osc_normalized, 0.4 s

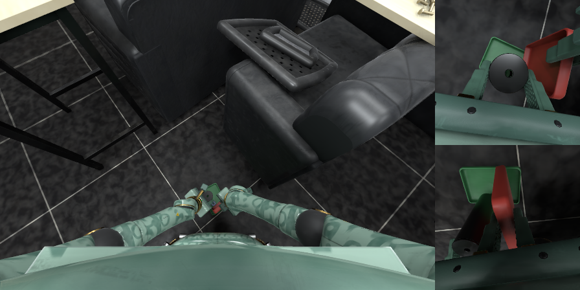R 324 -31 173, -3 20 -98, -76 -64 -11, 19. L 354 49 177, 30 -35 -89, -76 -65 0, 49. Base. Head 0 69. Camera 281 -1 1039, 36 0 -93, 0 -100 0

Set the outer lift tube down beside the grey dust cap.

[0.000, 0.000, 0.000, 0.000, 0.000, 0.000, 1.00, 0.000, 0.000, 0.000, 0.000, 0.000, 0.000, 0.29, 0.039, -0.065, 0.000, 0.000, 0.000]
